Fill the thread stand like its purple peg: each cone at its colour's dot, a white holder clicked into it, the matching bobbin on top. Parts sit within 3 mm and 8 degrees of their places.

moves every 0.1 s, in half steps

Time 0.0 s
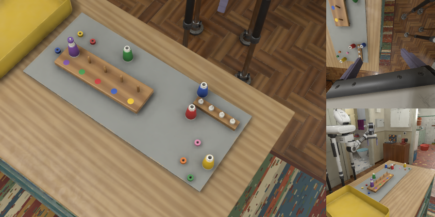C564 R548753466491600496532507594110e633730492

R500500500500500500460
R499504498501496502460
R498510494501490504460
R493522488502482506500
R489532483502476509460
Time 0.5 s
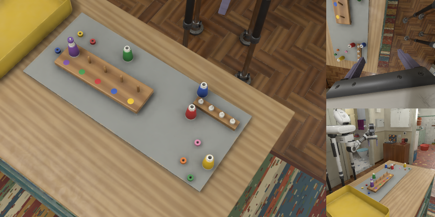C564 R547756464488599496522507597086e633731492

R487542477502470512460
R486548473503466513467
R486544473503466513500
R489538476500466516500
R491532479497466515500
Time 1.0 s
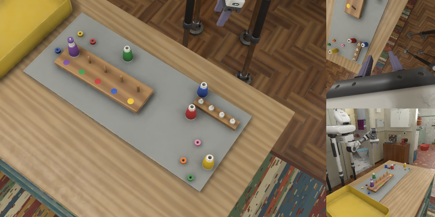C564 R544768457477597491490506599046e637736494

R491528482496466514500
R489528480494466512500
R490534477494468512500
R490536475496468514500
R490536475496466514500
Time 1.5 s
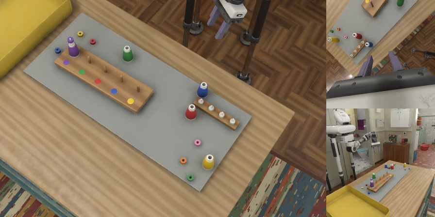C564 R541777451470593479459507591046e640738497

R491536476494466512500
R490536477494466512500
R490534477494466515500
R493530478494466515500
R494528479496466514500
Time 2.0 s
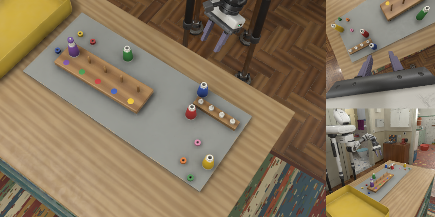C564 R539786445468588464431505572046e641739499

R494528482494466512500
R493532478493466511500
R492540471492466509500
R491546469489466509500
R492546471488466507500
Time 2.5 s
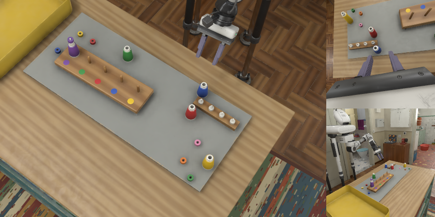C564 R537797438475581448411502546046e638738494

R493542472489468506500
R495538474489468506500
R497528480492474506500
R497518487494482505500
R499510493495490504500
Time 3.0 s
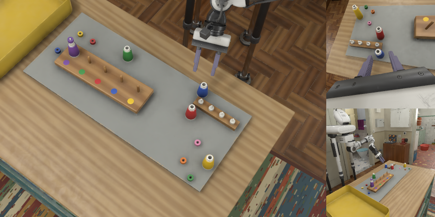C564 R535804432484576437403500524046e632743484

R499504498498496501500
hold
hold
R500502497
R503516490
R504530482
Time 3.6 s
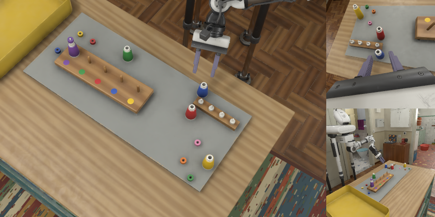C564 R535806431484576436403500524046e632745483

R506538475
R503542475
R501538479
R499534483
R499528486
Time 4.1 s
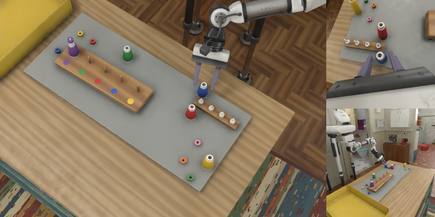C564 R536817425484576436403500524046e631752480

R497522487500500500460
R497514492500500500460
R499504498500500500460
R500500500
R500500500500500500462
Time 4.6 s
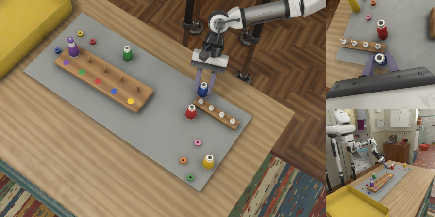C564 R536820423484576437403500524031e630754479

hold
hold
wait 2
R500484500
R494466502
R472458507499504498500e483468488
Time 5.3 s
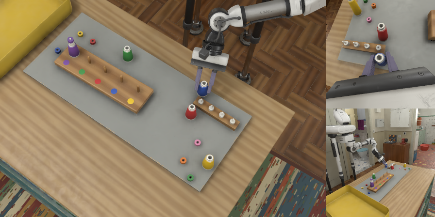C564 R535816423484576437403500524031e630752479

R446458512499510498500e466470473
R423464515500514500500e452478462
R410472518501516502500e441486455
R404476520500518500500e434490453
R402478521500518500500e431488455
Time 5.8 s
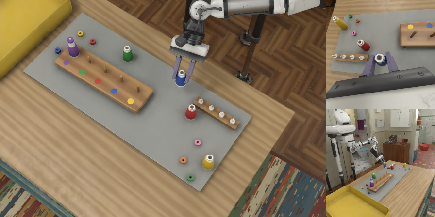C564 R514807428477576439407500536031e616747469

R402478521498518501500
R402476521498518501500
R403476523500518500500
R405476522500518500500
R409478521501518502500
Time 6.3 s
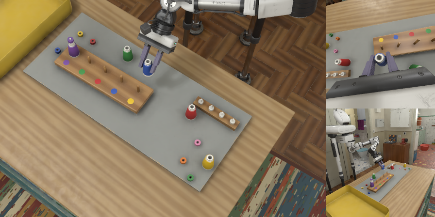C564 R488801433467576444414500551031e596745459

R418480519500516500500e435490482
R439486513500512500500e450490489
R459490509498508501500e469494494
R481496505
R494498502
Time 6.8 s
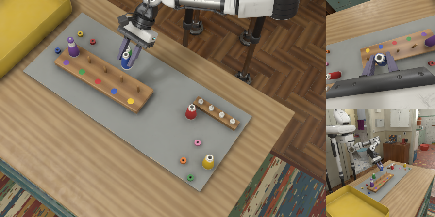C564 R473798437461575447419500559031e584743456

hold
R500500500
R500502497
R489508486
R480516475
R479520473
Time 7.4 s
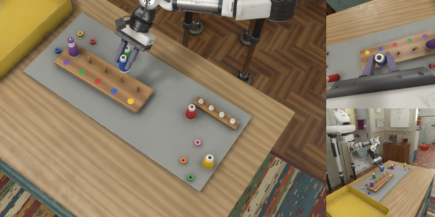C564 R470799434461575447419500559031e582744455

R483522478
R490524487
R496528495
R499532498
R500536500
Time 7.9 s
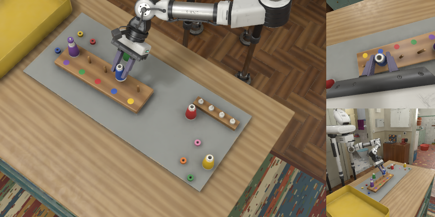C564 R468807431461575447419500559031e579749454

R501536502
R501532502500500500516
R500520500
R500508500
hold
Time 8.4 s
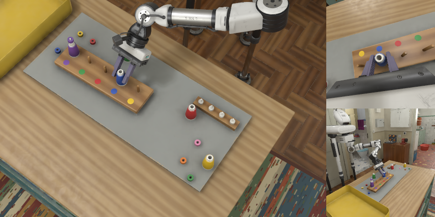C564 R468813431461575447419500559039e579753453

hold
hold
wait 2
R505484506
R513466513
R525450516
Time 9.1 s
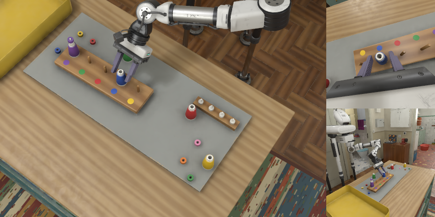C564 R469810432461575447419500559047e580751454

R541442513500496500500e542458515
R566450499498492501500e563464522
R586468480497488502500e578478528
R594482461497484502500e583488531
R590486446494484502500
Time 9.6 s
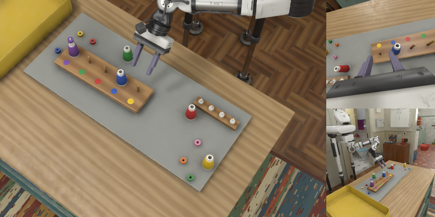C564 R488799429465574442415500552047e598744460

R582492435494484502500
R577496426495484504500
R573500422496484501500
R573502422496484501500e541504523
R570504421494484502500e533508520
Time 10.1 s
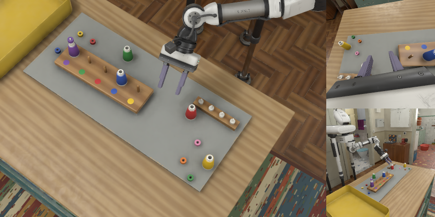C564 R510798410473570434408500539047e613746467

R569504420494484502500e528512516
R567510417494484502500e521516511
R564514413494484502500e515520506
R559518413494484502500e508520501
R555522415494486502500e503522498
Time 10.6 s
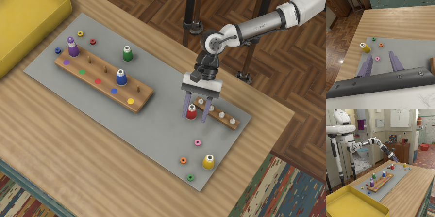C564 R528801387482566427403500524047e619750470

R549524417496486501500e497528492
R544524424496486501500e491530489
R532520441496490501500e488522489
R520512461496494501500
R509506483497496500500
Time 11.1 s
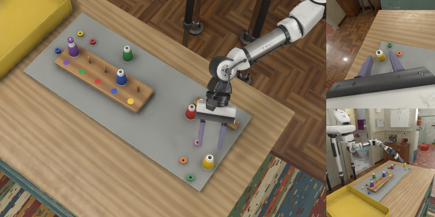C564 R539807369489563423401500514047e617756467

R503502495
hold
hold
R499512493
R500526484
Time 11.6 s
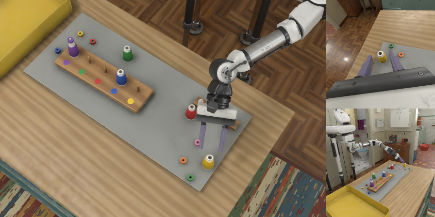C564 R539808368490563423401500513047e616757467

R499536480
R498536481
R498530481
R499528483
R499524486
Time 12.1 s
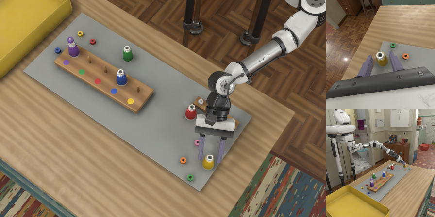C564 R539817363490563423401500513047e613763465

R497520487500500500460
R498512491500500500460
R500504497500500500460
hold
hold
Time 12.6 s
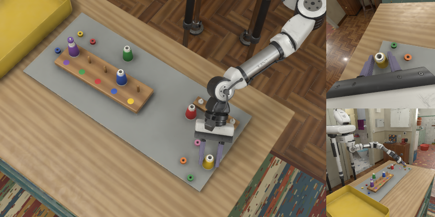C564 R539820361490563423401500514031e612765464

R500500500500500500469
hold
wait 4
R498482504
R495464509e501472502
R477456529500506500500e507466505
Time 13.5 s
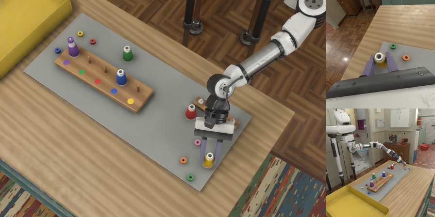C564 R538816362490563423401500514030e612763464

R459460551500512500500e512472508
R445468572500516500500e512478508
R436480584500516500500e508482507
R432482585500518500500
R432482585502518499500
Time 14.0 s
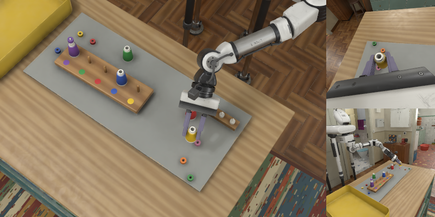C564 R523808381479562425404500527030e614757466

R433480586503518500500
R433480586501518502500e489484496
R433482586500518500500e484484492
R433482586500518500500e480486491
R433482586500518500500e476486489
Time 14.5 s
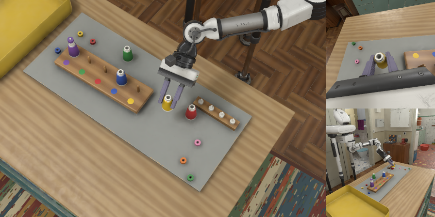C564 R504802404467563430410500543030e611753464

R432482585500518500500e470488485
R435482582500516500500e466488483
R441484577500516500500e466486486
R456488558502512499500
R471492538502508499500
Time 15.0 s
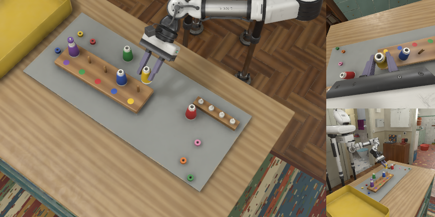C564 R488798425457563435417500556030e602749461

R485496520
hold
hold
hold
hold
R490506485
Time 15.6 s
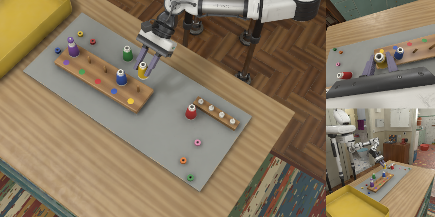C564 R486797427456563436418500557030e601749460

R479514471
R478520469
R484522477
R490524487
R496526495
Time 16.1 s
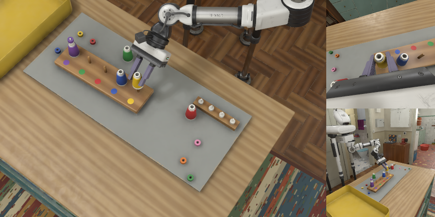C564 R482803421456563436418500557030e597753457

R500532500
R501536502e500520497
R500538500e498520497
R500532500501500502516e499520498
R500520500e502516499
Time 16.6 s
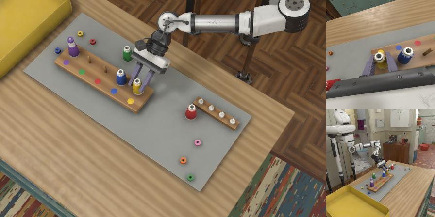C564 R482812421456563436418500557030e596759457

R500508500e500504500
hold
hold
hold
hold
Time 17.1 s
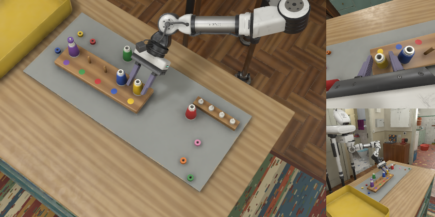C564 R482813421456563437418500557046e596760457

hold
hold
R505486506
R511472514
R521456519
R532448521
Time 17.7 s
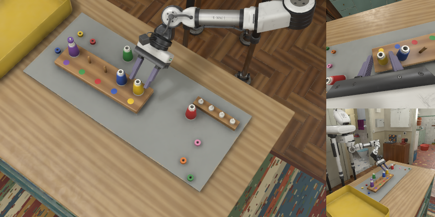C564 R485806424456563437418500557046e599756458

R555462502499492498500e549470523
R578484479502486499500e555476531
R590496465502482499500
R593500462502480499500
R591504464502480499500
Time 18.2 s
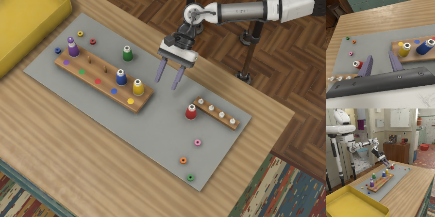C564 R507802418466564431410500544046e614752466

R590510465502480499500e549498536
R585516466502482499500e546500535
R575520469502484499500e539506530
R554520478502488499500e526510520
R534514485502492499500e514508512
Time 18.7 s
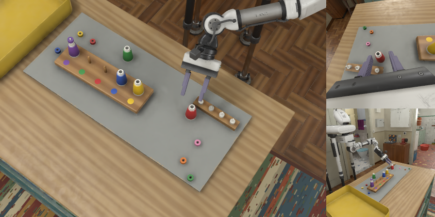C564 R526807411476566428405500531046e626753475

R518508494e508502507
hold
hold
hold
R497514492
R495526484
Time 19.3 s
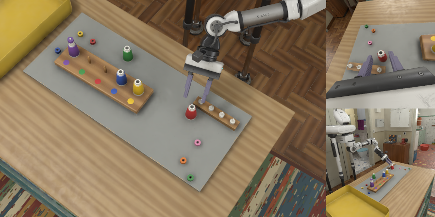C564 R528808409477566428405500530046e626754475

R492532481
R494534482
R495530484
R495526484
R496524485e491512492
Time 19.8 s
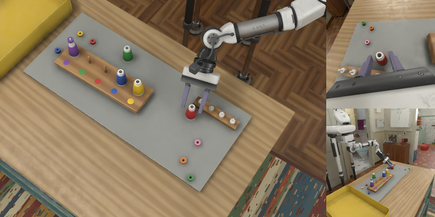C564 R526817405477566428405500531046e624760472

R496520488500500500460e492510493
R498512494498500501460e495508497
R500504497498500501460
R500500500
hold
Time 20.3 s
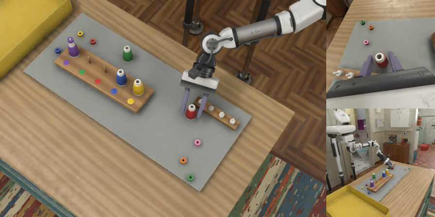C564 R526820403477565428405500531036e623762472

R500500500503500500464
R500500500
R500500500500500500500
hold
hold
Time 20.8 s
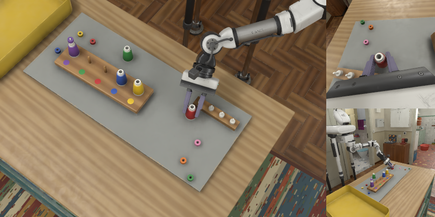C564 R526820403477566428405500531030e623762472

R498482501
R496464508
R483456534500506500500
R468454559500512500500
R454464574500512500500e488472494
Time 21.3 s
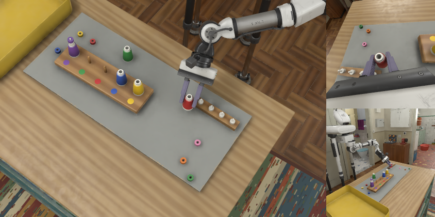C564 R522811410474566429406500535030e623757472

R442472579500514500500
R428478577500516500500
R419482569500518500500e451488467
R413484561500518500500
R409484556500516500500
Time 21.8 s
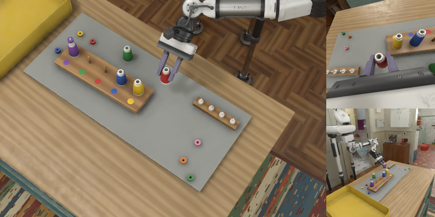C564 R502804429464565434412500548030e612752465

R407484553500518500500e423492461
R403484549500520500500e421488465
R403482541500518500500e414492469
R402482534500514500500e409494472
R404484527500514500500e414494479
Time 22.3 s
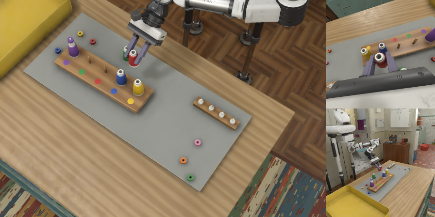C564 R475800441454566440421500561030e589750456

R409484521501514502500e422496485
R430486515501510502500
R455492508498508501500
R478496502
hold
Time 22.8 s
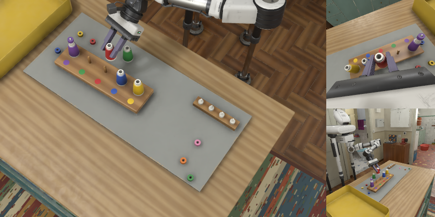C564 R459797445449566444427500568030e575750453

hold
R500500500
R499502498
R488508489
R479514476
R476520476
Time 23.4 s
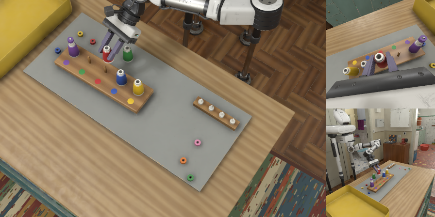C564 R456799442449566445427500568030e573751453

R481524479
R488526489
R496526495
R500532500
R500538500e496516498
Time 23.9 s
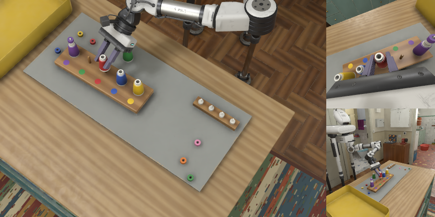C564 R454807439449566445427500568030e571756452

R500536500
R500530500500500500516
R500520500
R500508500
hold
